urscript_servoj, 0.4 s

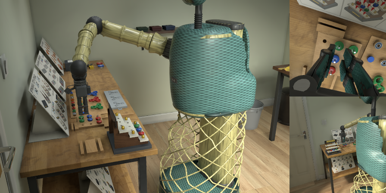R joints 113 36 61 108 -76 -70 -104, 706 -99 80, 0 0 -100, -18 -98 0, 22. Torso joints 541. Base. Camera 1031 1366 711, -40 -84 -36, -90 44 -3
servoj([1.9691, 0.6199, 1.0661, 1.8854, -1.3299, -1.2302, -1.8161])
rq_move(205)
set_torso([0.541])
set_base([0.000, 0.000, 0.0000])

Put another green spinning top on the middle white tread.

servoj([1.9590, 0.6140, 1.0508, 1.8852, -1.3499, -1.2083, -1.8099])
set_base([0.000, 0.000, -0.0001])
